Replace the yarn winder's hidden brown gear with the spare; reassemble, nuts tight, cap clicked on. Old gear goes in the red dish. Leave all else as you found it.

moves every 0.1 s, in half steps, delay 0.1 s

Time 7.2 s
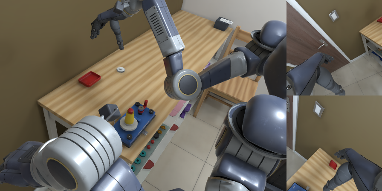C542 R481605427500600500411500546096t515488623i521606624m504606625r487607622l472604602e544605377 L466613300500600500589500455096t515512623i521394624m504394625r487393622l472396602e531613249

hold
hold
hold
hold
hold
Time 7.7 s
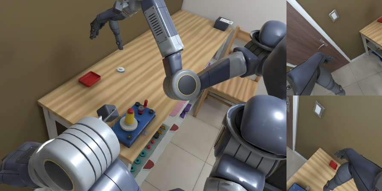C542 R481605427500600500411500546096t515488623i521606624m504606625r487607622l472604602e544605377 L466613300500600500589500455096t515512623i521394624m504394625r487393622l472396602e531613249

Ri501500500r500487501l500497502
Ri502500500m501500500r500460494l502476507
Ri502500500m502500500r502439468l506444494
Rm502500500r503449451l507439465
Rr502476453l504462454
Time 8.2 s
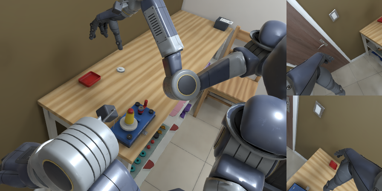C542 R481605427500600500411500546096t515488623i523606624m506606625r489545593l477548596e544605377 L466613300500600500589500455096t515512623i521394624m504394625r487393622l472396602e531613249

Rr501495474l501490464
Rl500500488
Rl501500497
R503498503l501500498
R504492509501500502500l501500498
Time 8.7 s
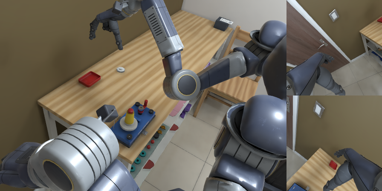C542 R481605427500600500411500546096t515488623i523606624m506606625r490540567l479538562e544605377 L465613300500600500589500455096t515512623i521394624m504394625r487393622l472396602e531613249

R503484518501502506500r500501499l501501499e494502516
R503478527502504510500l500501499e491506525
R504470535503504512500e489506535
R505462543504504514500e487504545
R509456551507504517500e487510556
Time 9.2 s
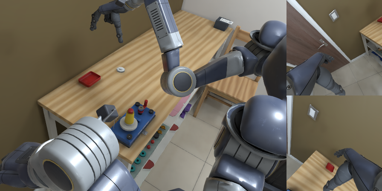C542 R481598435491600503413491548096t515488623i523606624m506606625r490540566l479539560e541606385 L465613300500600500589500455096t515512623i521394624m504394625r487393622l472396602e531613249

R510450554510504518500e488512564
R514446557510504519500e490510569
R518444558512502519500e494510577
R524444555516500517500e498512588
R526446552520498516500e504512592
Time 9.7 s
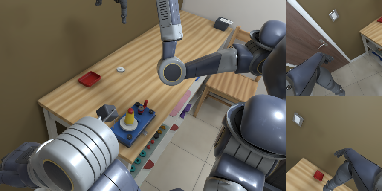C542 R484583451475596515417470548096t515488623i523606624m506606625r490540566l479539560e539609405 L465613300500600500589500455096t515512623i521394624m504394625r487393622l472396602e531613249

R529452548521496513500e512510599
R531462541521494508500e521510604
R533474536521492504500e531514602
R533488532522492500500e539512601
R533506527521492493500e548514597
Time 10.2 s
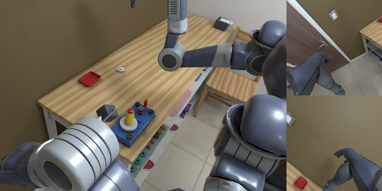C542 R491573463468589533417457535096t515488623i523606624m506606625r490540566l479539560e547613434 L466613300500600500589500455096t515512623i521394624m504394625r487393622l472396602e531613249

R533522525518494490500e560518596
R532540530511498491500e571520589
R533558532505504491500e579528579
R533570532499508494500e586530570
R535580526495508493500e588528558
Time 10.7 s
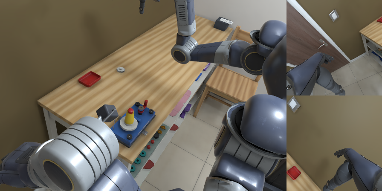C542 R500587471476587542413461532096t515488623i523606624m506606625r490540566l479539560e567620457 L466613300500600500589500455096t515512623i521394624m504394625r487393622l472396602e531613249

R539590520490506491500e590528549
R541596515485506489500e591526540
R544596507482506488500e586522529
R548596499480506489500e585520520
R550592494478506490500e580520514
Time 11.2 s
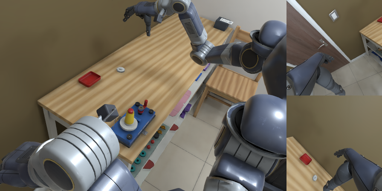C542 R512614473488594531413475541096t515488623i523606624m506606625r490540566l479539560e592627467 L466613300500600500589500455096t515512623i521394624m504394625r487393622l472396602e531613249

R547586489476506490500e572518506
R545578483476506490500e564516501
R544568481477506492500e556512498
R542560480479506492500e549512497
R535550481482504493500e540508496
